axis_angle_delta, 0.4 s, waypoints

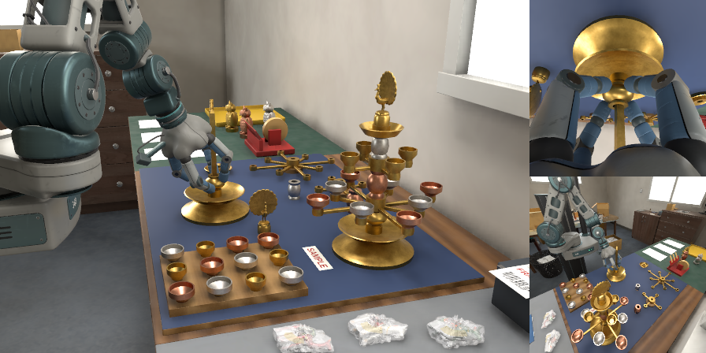R 437 159 92, 45 17 -87, 34 87 35, 32, tips 0 -25 157, 25 0 157, 0 26 157, -26 0 156. Base. Camera 270 -872 460, 25 91 -33, 96 -27 0

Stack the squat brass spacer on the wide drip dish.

position: 0.0 0.0 0.1; gripper: 3.4; thumb: 0.0 -0.2 0.0; index: 0.2 0.0 0.0; middle: 0.0 0.2 0.0; ring: -0.2 0.0 0.0
base: 0.0 0.0 0.0
